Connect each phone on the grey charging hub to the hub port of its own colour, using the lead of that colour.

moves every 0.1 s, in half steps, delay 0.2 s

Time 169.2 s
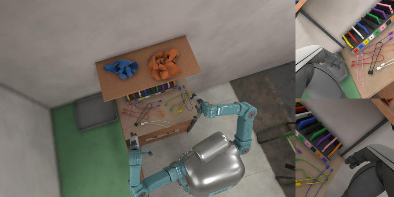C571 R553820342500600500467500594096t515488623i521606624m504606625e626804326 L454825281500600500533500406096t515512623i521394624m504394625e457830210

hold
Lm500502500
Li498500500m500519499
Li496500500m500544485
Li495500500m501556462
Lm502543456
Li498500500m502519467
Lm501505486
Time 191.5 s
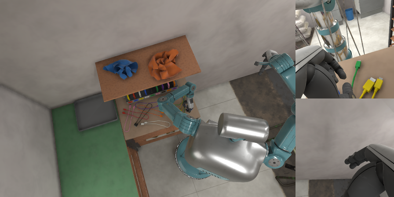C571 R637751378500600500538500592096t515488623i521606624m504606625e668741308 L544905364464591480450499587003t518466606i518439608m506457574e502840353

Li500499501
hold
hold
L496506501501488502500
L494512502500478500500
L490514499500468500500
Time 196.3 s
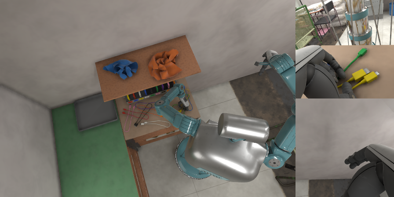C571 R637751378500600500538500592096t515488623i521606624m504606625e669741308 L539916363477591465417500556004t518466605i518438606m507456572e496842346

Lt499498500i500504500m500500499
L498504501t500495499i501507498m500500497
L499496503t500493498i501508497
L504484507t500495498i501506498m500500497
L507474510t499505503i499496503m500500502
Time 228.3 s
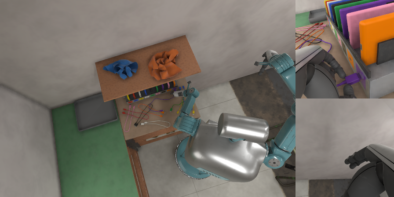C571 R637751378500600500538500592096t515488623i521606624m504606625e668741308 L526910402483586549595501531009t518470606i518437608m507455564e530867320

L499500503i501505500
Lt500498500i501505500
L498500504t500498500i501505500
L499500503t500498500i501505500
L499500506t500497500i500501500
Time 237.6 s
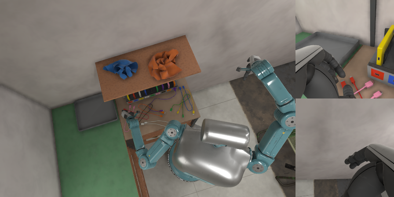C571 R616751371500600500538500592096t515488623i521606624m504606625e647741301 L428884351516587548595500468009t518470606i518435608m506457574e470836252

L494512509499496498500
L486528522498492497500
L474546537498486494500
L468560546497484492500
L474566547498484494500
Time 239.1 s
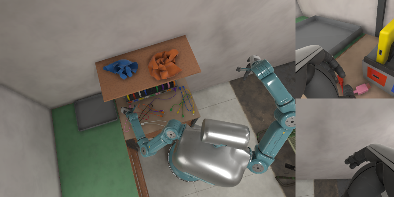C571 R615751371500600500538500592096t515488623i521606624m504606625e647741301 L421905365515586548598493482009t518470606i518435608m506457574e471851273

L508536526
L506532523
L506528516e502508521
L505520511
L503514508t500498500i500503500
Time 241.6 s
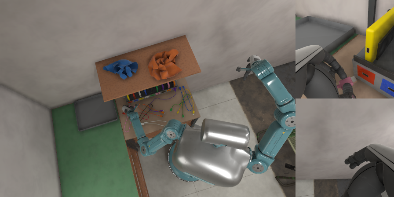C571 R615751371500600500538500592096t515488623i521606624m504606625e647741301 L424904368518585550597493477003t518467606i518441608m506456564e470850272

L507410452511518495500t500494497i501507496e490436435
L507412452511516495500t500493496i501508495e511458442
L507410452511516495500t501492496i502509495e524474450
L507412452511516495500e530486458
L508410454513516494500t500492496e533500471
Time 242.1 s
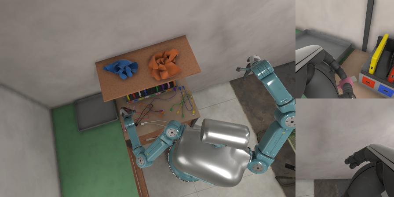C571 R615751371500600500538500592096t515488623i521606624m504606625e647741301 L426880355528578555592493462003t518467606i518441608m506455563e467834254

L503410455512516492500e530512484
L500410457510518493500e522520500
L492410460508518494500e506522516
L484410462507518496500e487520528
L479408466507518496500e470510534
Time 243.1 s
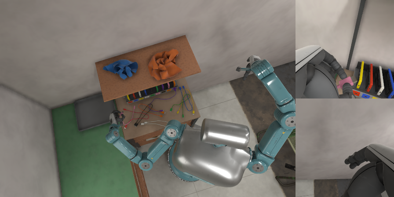C571 R615751371500600500538500592096t515488623i521606624m504606625e647741301 L424832333552566554576493435003t518467606i519441608m506455563e467834253

L478408467506518494500i502509495
L477408465506516494500
L478408467504516495500t500493497i500508495
L478408467504518495500i501509495e459428525
L480418470504516495500e458446545
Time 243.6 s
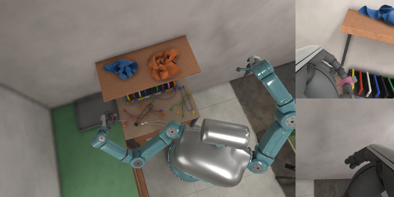C571 R615751371500600500538500592096t515488623i521606624m504606625e647741301 L418807324563561548564493424003t518467606i519441608m506455563e455819257

L484436477502512496500t501492496e461466557
L491460487501508497500e473482549
L496484493
Lt500494497i501508496
Lt500496498i501505497m500499499
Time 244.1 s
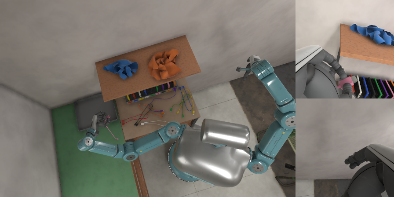C571 R615751371500600500538500592096t515488623i521606624m504606625e647741301 L414788317571557541554494416003t518467606i519441608m506455563e445807267

Lt499497498i500504497
L499500503t500497498m501500500
Lm500500501
hold
hold
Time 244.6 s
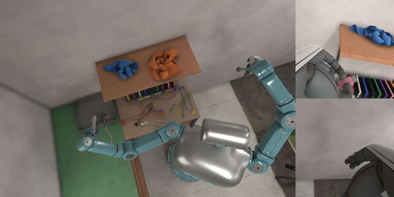C571 R615751371500600500538500592096t515488623i521606624m504606625e647741301 L414788316571557541554493416004t518467606i518441608m506455562e445806268

hold
hold
hold
hold
hold
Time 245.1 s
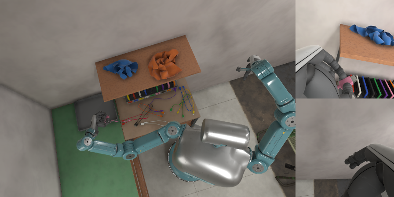C571 R615751371500600500538500592096t515488623i521606624m504606625e647741301 L414788317571557541554493416004t518467606i518441608m506455563e445806268

hold
hold
hold
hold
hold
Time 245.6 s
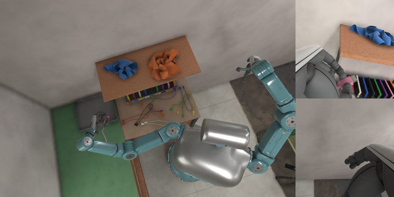C571 R615751371500600500538500592096t515488623i521606624m504606625e647741301 L414788317571557541554493416004t518467606i518441608m506455563e445806268

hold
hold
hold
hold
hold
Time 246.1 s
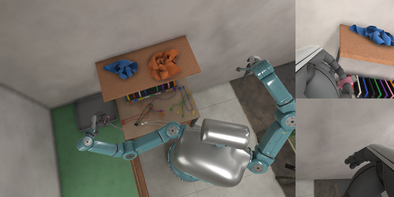C571 R615751371500600500538500592096t515488623i521606624m504606625e647741301 L414788317571557541554493416004t518467606i518441608m506455563e445806268

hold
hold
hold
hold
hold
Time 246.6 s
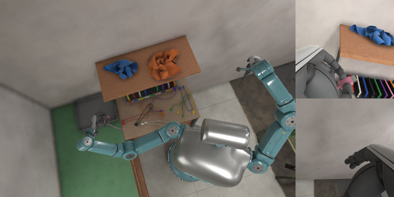C571 R615751371500600500538500592096t515488623i521606624m504606625e647741301 L414788317571557541554493416004t518467606i518441608m506455563e445806268

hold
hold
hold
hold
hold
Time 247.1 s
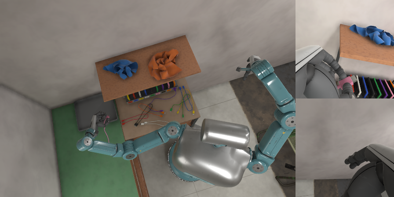C571 R615751371500600500538500592096t515488623i521606624m504606625e647741301 L414788317571557541554493416004t518467606i518441608m506455563e445806268

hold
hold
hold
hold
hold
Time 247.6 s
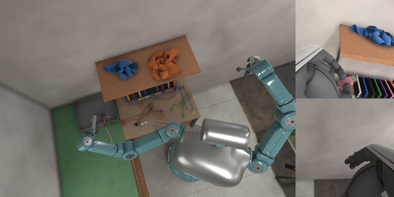C571 R615751371500600500538500592096t515488623i521606624m504606625e647741301 L414788317571557541554493416004t518467606i518441608m506455563e445806268

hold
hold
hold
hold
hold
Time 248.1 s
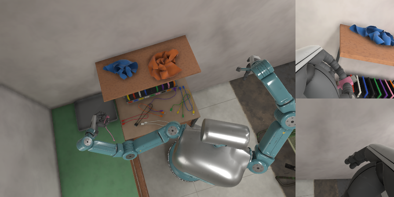C571 R615751371500600500538500592096t515488623i521606624m504606625e647741301 L414788317571557541554493416004t518467606i518441608m506455563e445806268

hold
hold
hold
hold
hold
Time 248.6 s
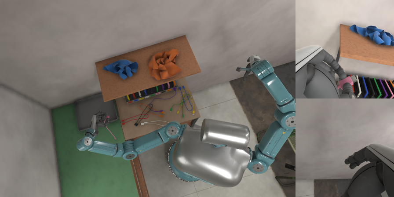C571 R615751371500600500538500592096t515488623i521606624m504606625e647741301 L414788317571557541554493416004t518467606i518441608m506455563e445806268

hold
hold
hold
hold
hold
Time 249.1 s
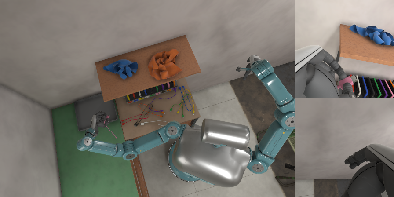C571 R615751371500600500538500592096t515488623i521606624m504606625e647741301 L414788317571557541554493416004t518467606i518441608m506455563e445806268

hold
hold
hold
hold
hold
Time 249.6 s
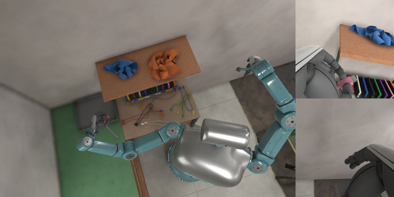C571 R615751371500600500538500592096t515488623i521606624m504606625e647741301 L414788317571557541554493416004t518467606i518441608m506455563e445806268

Lt499498499
hold
hold
hold
hold
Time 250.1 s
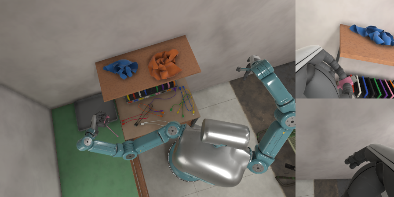C571 R615751371500600500538500592096t515488623i521606624m504606625e647741301 L414788317571557541554493416004t518467606i518441608m506455563e445806268

hold
hold
hold
hold
hold
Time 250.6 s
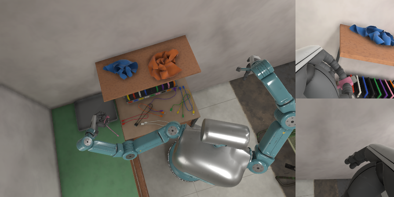C571 R615751371500600500538500592096t515488623i521606624m504606625e647741301 L414788317571557541554493416004t518467606i518441608m506455563e445806268

hold
hold
hold
hold
hold
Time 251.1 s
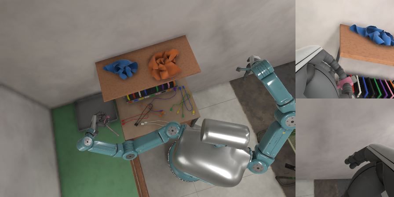C571 R615751371500600500538500592096t515488623i521606624m504606625e647741301 L414788317571557541554493416004t518467606i518441608m506455563e445806268

hold
hold
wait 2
L496514512499498503500e502506496
L491532530496496505500e504512495
L487550545494496509500e504522502
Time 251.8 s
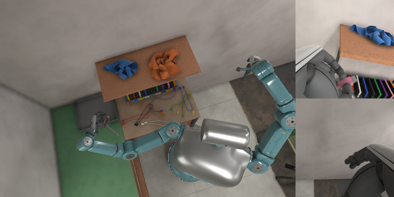C571 R615751371500600500538500592096t515488623i521606624m504606625e647741301 L414788317571557541554494416004t518467606i518441608m506455563e445806268

L484566552492494513500
L487578535492494513500
L493586512492494513500t500496498i501506497
L498592489492492510500
L501596480492492510500t500495497i501507496
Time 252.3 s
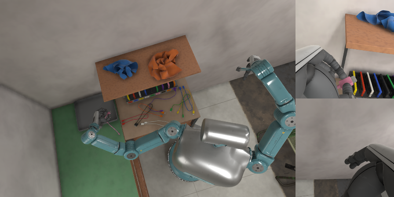C571 R615751372500600500538500592096t515488623i521606624m504606625e647741301 L410804327564566540558493419004t518467606i518441608m506455563e446813269

L502598477491492511500t500495498i501506497m500500499
L502598477491492511500t500497499i501505498
L502598477491492511500
L503596476491494511500m500500501
L503596476491494511500
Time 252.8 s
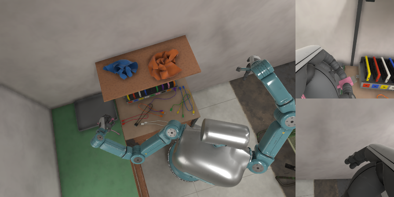C571 R615751371500600500538500592096t515488623i521606624m504606625e647741301 L410833321553576538565493424004t518467606i518441608m506455563e458830262

L502596477492494510500
L503594483491496508500
L507590488493500507500
L509584496493504507500
L510582501494506506500
